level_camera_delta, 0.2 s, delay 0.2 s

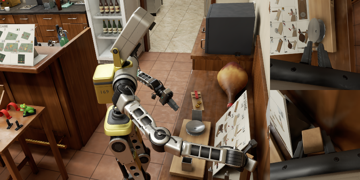R 396 939 834, 52 70 50, 69 1 -72, 31. L 146 997 1356, 56 47 -68, -29 88 37, 15. Base. Camera 1122, -6 53 85, 99 11 0

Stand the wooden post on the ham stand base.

R500494500500500500490 B500500500
